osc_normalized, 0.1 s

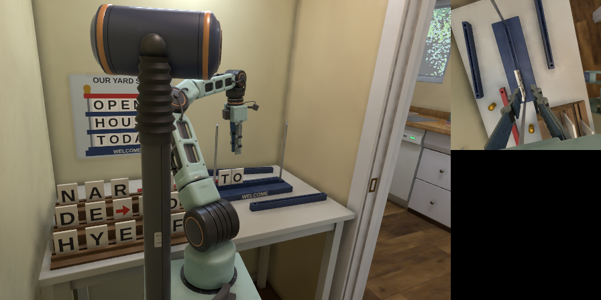R 502 -209 226, 2 -9 -100, -99 -15 -1, 24. Base. Camera -584 154 572, 92 -27 -30, -26 -96 6

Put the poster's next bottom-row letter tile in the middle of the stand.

[-0.127, 0.116, 0.005, 0.000, 0.000, 0.000, 0.65, 0.000, 0.000, 0.000]
